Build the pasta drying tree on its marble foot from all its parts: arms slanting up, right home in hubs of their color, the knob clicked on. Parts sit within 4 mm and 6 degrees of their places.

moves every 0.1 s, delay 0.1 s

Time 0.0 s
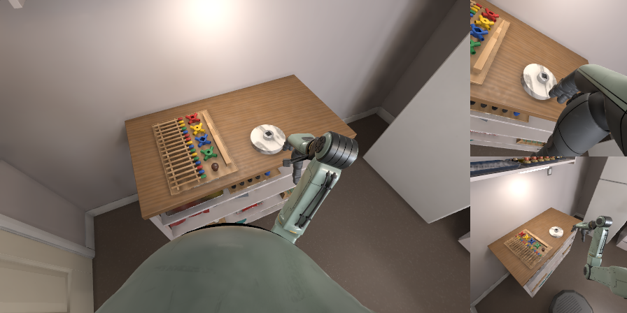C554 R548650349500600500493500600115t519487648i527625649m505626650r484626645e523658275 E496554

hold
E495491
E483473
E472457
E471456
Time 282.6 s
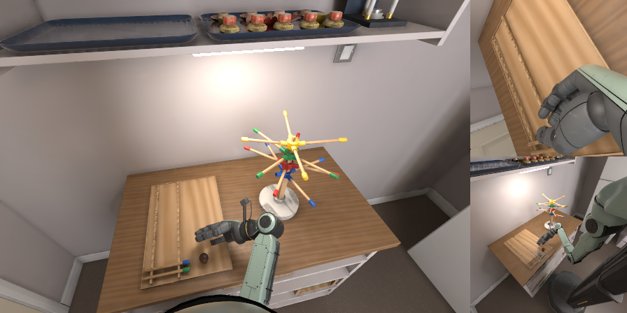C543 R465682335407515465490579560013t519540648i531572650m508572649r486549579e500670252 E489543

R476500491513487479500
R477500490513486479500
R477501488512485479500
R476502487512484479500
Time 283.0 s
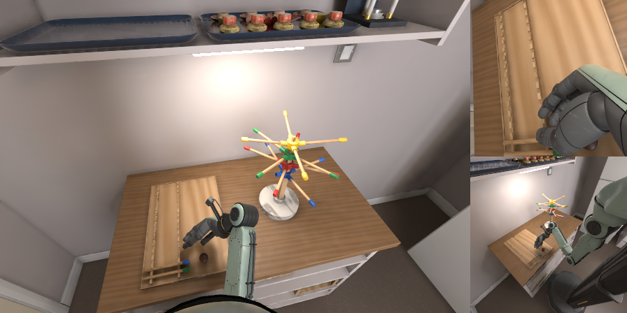C543 R455684330428552454500566575013t519540648i531572650m508572649r486549579e497670252 E489543

R476503486512484480500
R476503486512485481500
R477503486513486483500
R478502487514486484500
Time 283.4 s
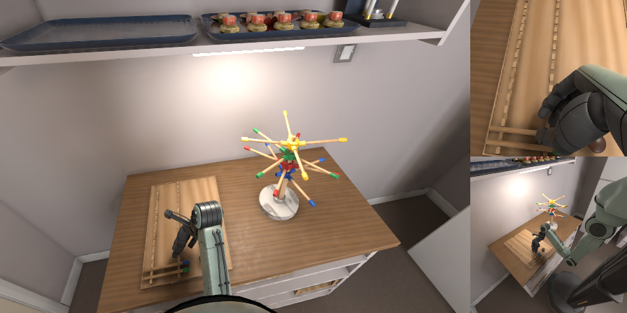C543 R447686324456576452500553585013t519540648i531572650m508572649r486549579e494670252 E489543

R479501489515486485500
R480501490516487486500
R482502491515488488500
R485502493513489491500
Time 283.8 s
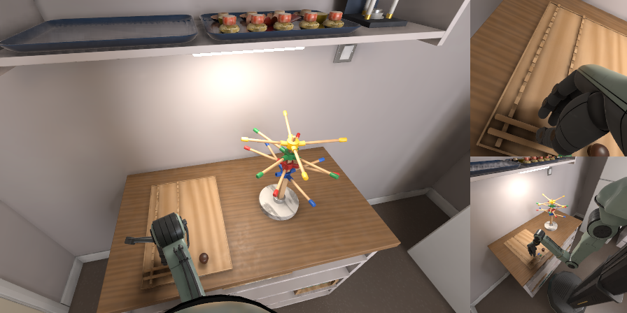C543 R438688319489594468490531595013t519540648i531572650m508572649r486549579e492671247 E489543

R487505495512491493500
R491511497509494495500
R495516497505496497500
R498511499502498499500
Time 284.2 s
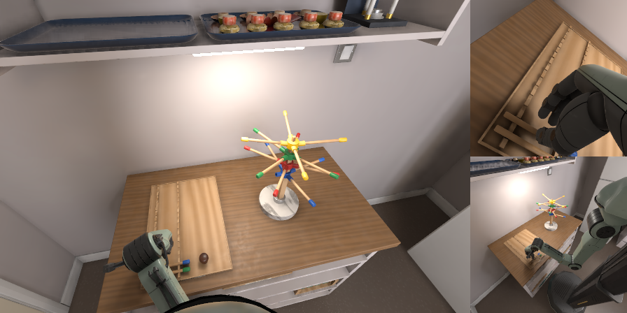C543 R434692318502599483481517597013t519540648i531572650m508572649r486549579e494671243 E489543

R500504500
R500501500
hold
hold
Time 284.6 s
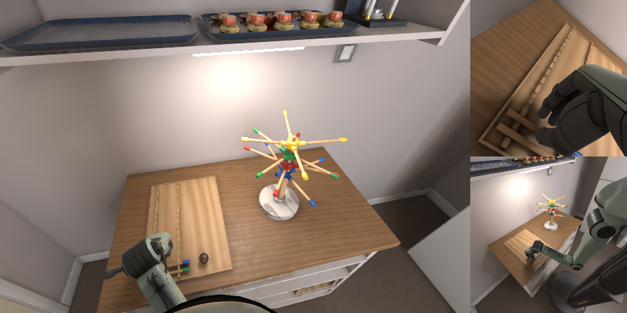C543 R433694318503599484480516597013t519540648i531572650m508572649r486549579e495671242 E489543

R500505499
R501510498
R501511498
R500509500
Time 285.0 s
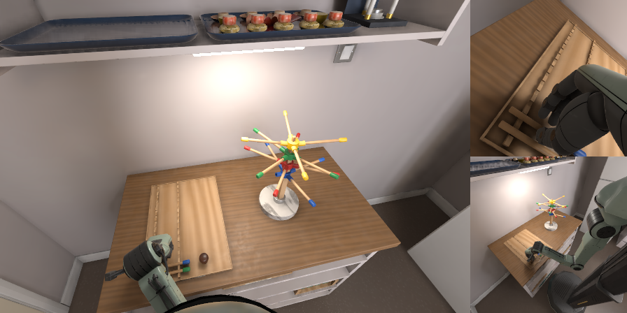C543 R434697317503599484480516597013t519540648i531572650m508572649r486549579e496671241 E489543

R500508500
R500506500
R500503500
hold
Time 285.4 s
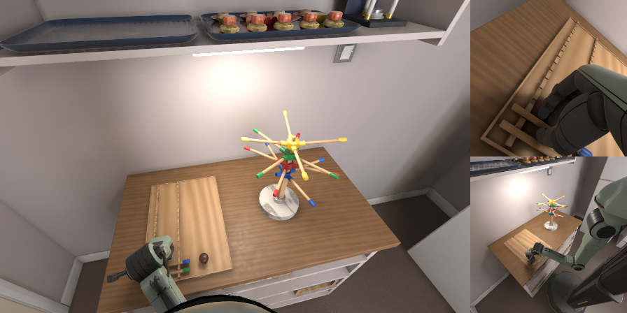C543 R433700318503599484480516597013t519540648i531572649m508572649r486549579e497671240 E489543

Rm500499500
Ri500497500m500496500
hold
Ri500497500m500496500
Ri500496500m500496500
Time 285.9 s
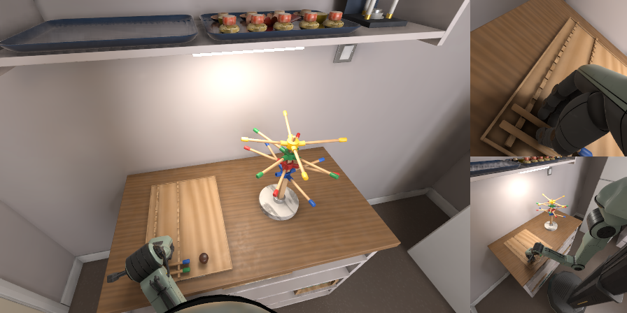C543 R433700318503599484480516597010t519540648i531570649m508569650r486549579e497671240 E489543

Rm500496500
Ri500496500m500500501
Ri500496500m500501500
Rt500502500i500501500m500498499
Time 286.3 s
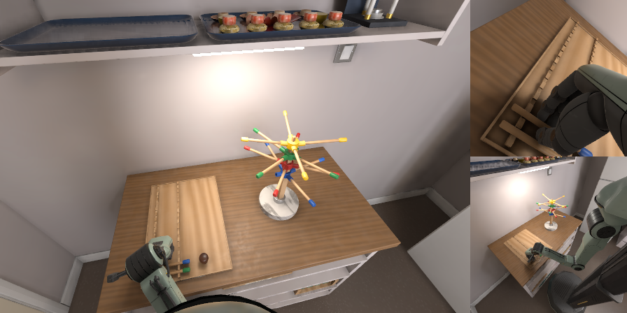C543 R433700318503599484480516597007t519540648i531566650m508566650r486549579e497671240 E489543

Rt501507498i499499499m500496498r500500498
Rt501511497i499497498m499494497r500500496
Rt501511497
Rt501511497i499495498r500500497
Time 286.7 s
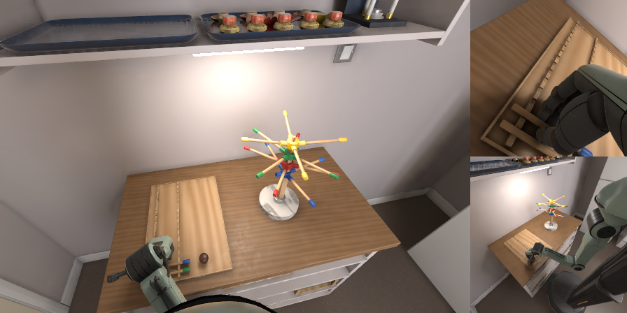C543 R433700318503599484480516597006t519541648i530566649m508566650r486549577e497671240 E489543

Rm500494498r500500497
Rr500500497
Rr500501497
Rr500501497
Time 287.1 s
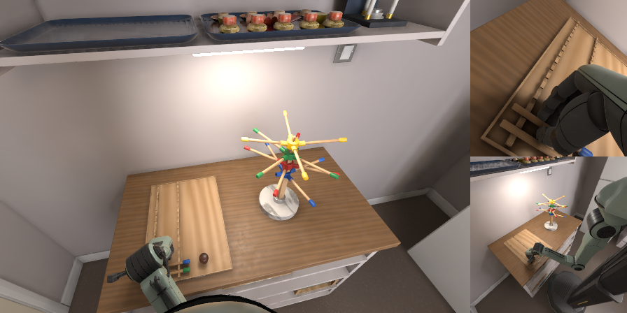C543 R433700318503599484480516597005t519541648i530566649m508565650r486549573e497671240 E489543

hold
R500498500i499496499r500501497
R500495500
R500491500
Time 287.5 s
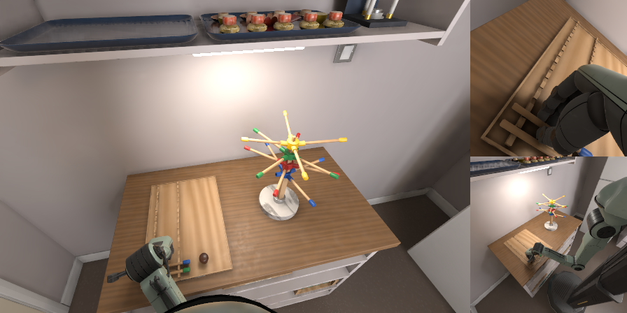C543 R434699317503599484480516597005t519541648i530566650m508565650r486550569e497671240 E489543

R500488500i499495498r500501499
R500486501500501501500
R501484503500502503500
R503483507498505507500
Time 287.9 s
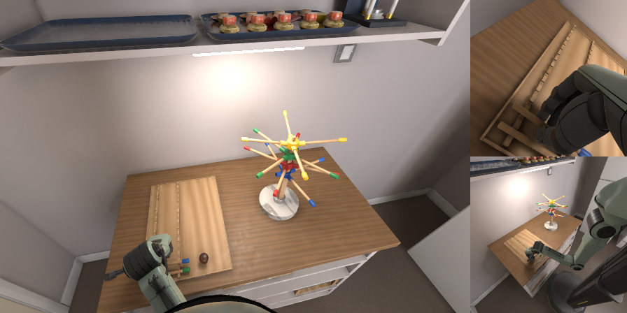C543 R434694318501599484481515597005t519541648i530566649m508565650r486552568e495671242 E489543

R506484511497508512500
R509486516497510517500
R512487518496513520500
R514487519496515522500
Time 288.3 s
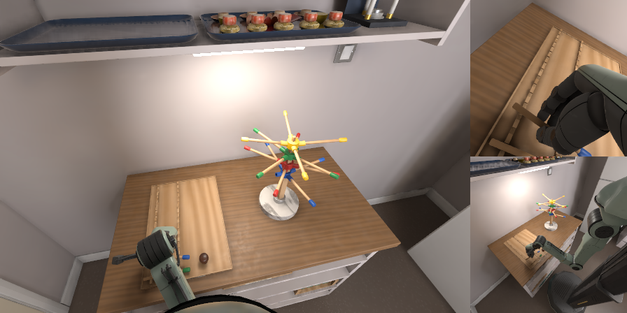C543 R436687323478596481490517598005t519541648i530566649m508565650r486552568e496671242 E489543

R515488520496515523500
R518489519496516523500
R520491518496516523500
R521492517496516523500
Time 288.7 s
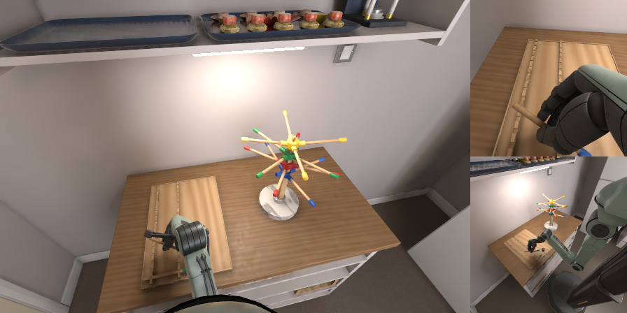C543 R441681332442580485507523597005t519541648i530566649m508565650r486552568e498671237 E489543

R522493516495516523500
R523494515495515524500
R524494514495515524500
R525495513495515523500
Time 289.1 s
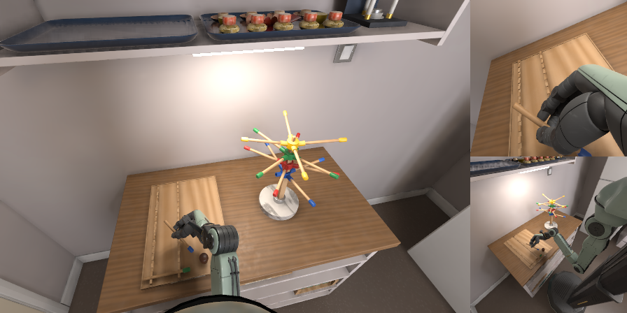C543 R450676340415552497518535592005t519541648i530566649m508565650r486552568e497671231 E489543

R525494513495515523500
R526494512495514524500
R527494512496514524500
R528494512496514524500
